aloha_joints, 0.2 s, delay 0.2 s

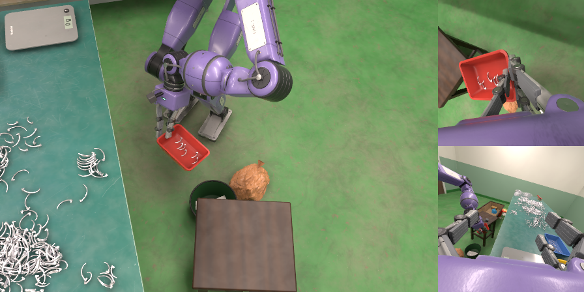R joints 8 31 78 141 -47 77 -36, 336 -295 996, 64 77 -7, 77 -64 2, 128. L joints 90 64 -96 132 22 -82 -85, 472 139 565, 45 9 -89, -15 -97 -18, 6. Torso joints 244. Camera 1123 620 1771, -49 -21 -85, -48 87 6
[1.576, 1.110, -1.678, 2.299, 0.379, -1.429, -1.479, 0.04, 0.143, 0.537, 1.354, 2.454, -0.824, 1.338, -0.633, 1.00, 0.244]

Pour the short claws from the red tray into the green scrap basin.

[1.363, 1.038, -1.691, 2.069, 0.075, -1.263, -1.295, 0.00, 0.144, 0.536, 1.353, 2.454, -0.824, 1.338, -0.633, 1.00, 0.243]
